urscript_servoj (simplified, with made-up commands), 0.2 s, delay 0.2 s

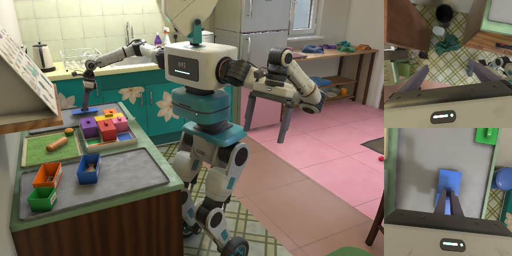R joints 75 105 -91 84 -84 60 -2, 319 -696 47, 25 -9 -96, -34 -94 0, 13. L joints 127 122 -85 128 -84 116 -172, 225 499 221, 26 0 -97, 0 -100 0, 128. Torso joints 334. Base. Camera 1091 1087 675, -62 -68 -39, -73 68 -2
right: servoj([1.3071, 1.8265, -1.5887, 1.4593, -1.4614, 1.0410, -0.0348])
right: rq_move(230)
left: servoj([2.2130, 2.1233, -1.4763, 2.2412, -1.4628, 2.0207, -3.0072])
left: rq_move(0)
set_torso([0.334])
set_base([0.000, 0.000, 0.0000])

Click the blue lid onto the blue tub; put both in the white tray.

right: servoj([1.3867, 1.8409, -1.4248, 1.6539, -1.5260, 1.2760, 0.0093])
right: rq_move(255)
set_base([0.000, 0.000, 0.0003])
